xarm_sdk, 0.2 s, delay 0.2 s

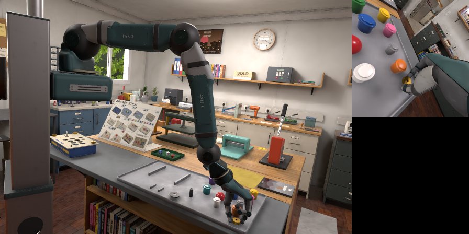R 450 -410 21, -8 -10 -99, 79 -61 0, 11, tips 15 29 125, 16 65 125, 6 43 75. Base. Camera -138 -836 452, 58 80 -16, 82 -57 9
arm.set_servo_cartesian([450.0, -409.7, 21.5, -179.8, 7.3, 52.4])
arm.set_gripper_position(95)
arm.move_thumb(15.1, 28.7, 124.9)
arm.move_index(15.5, 65.4, 125.5)
arm.move_middle(6.4, 43.5, 74.5)
base.move(0.0, 0.0, 0.0)

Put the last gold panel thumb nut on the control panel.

arm.set_servo_cartesian([449.9, -409.7, 20.0, -179.8, 7.2, 52.4])
arm.set_gripper_position(0)
arm.move_thumb(16.9, 46.1, 119.9)
arm.move_index(17.4, 49.8, 120.6)
arm.move_middle(6.4, 43.5, 71.5)
